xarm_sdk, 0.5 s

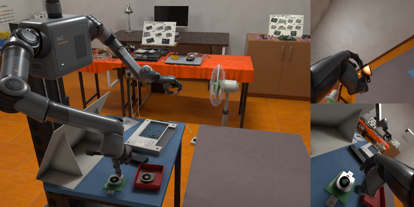R 478 -182 857, -1 9 -100, -31 95 9, 50, tips 17 14 124, 27 80 125, 6 80 124, -13 40 66. L 423 502 921, 43 21 -88, -80 -37 -47, 14, tips 17 -26 108, 26 -67 110, 6 -45 63, -14 -43 57. Base. Camera 1026 -910 1558, -42 80 -42, 89 46 -2
right.set_servo_cartesian([478.2, -182.2, 856.8, 174.9, 0.8, -162.0])
right.set_gripper_position(443)
right.move_thumb(16.6, 13.5, 123.8)
right.move_index(26.6, 79.9, 124.6)
right.move_middle(5.6, 80.1, 124.5)
right.move_ring(-13.1, 40.3, 66.4)
left.set_servo_cartesian([423.1, 502.5, 921.0, -151.8, 0.4, -64.9])
left.set_gripper_position(124)
left.move_thumb(17.1, -25.5, 108.2)
left.move_index(25.7, -67.0, 110.4)
left.move_middle(5.6, -45.0, 63.0)
left.move_ring(-13.5, -42.8, 56.7)
base.move(0.0, 0.0, 0.0)

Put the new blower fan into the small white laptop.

right.set_servo_cartesian([455.8, -196.9, 838.0, 179.8, 0.3, -161.7])
right.set_gripper_position(445)
right.move_thumb(16.7, 13.3, 123.8)
right.move_index(26.7, 80.1, 124.7)
right.move_middle(5.6, 79.9, 124.5)
right.move_ring(-13.3, 41.1, 66.4)
left.set_servo_cartesian([422.8, 503.0, 920.9, -151.8, 0.4, -64.9])
left.set_gripper_position(0)
left.move_thumb(20.9, -47.4, 97.2)
left.move_index(23.8, -45.0, 97.8)
left.move_middle(5.6, -45.1, 62.9)
left.move_ring(-13.4, -42.8, 57.5)
base.move(-0.1, 0.0, 0.0)
